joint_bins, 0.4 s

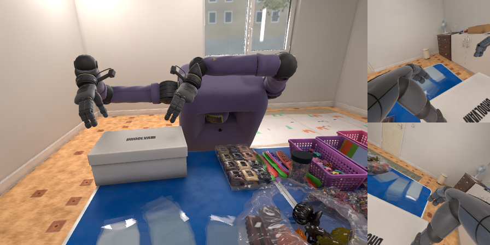R joints 148 94 -88 109 97 -79 24, 561 -471 223, 7 24 -97, 100 -5 6, 83, tips 17 -11 104, 26 92 106, 7 92 106. L joints 143 -13 -86 89 66 -74 117, 545 -236 223, 5 -50 -87, -100 3 -7, 83, tips 17 10 104, 26 -92 107, 7 -92 107. Torso joints 6. Camera 1147 -211 409, -94 2 -34, 4 100 -4

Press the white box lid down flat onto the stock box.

127 128 128 127 128 129 128 255 128 128 128 128 128 128 128 128 128 127 128 128 128 127 128 128 255 128 128 128 128 128 128 128 128 128 128
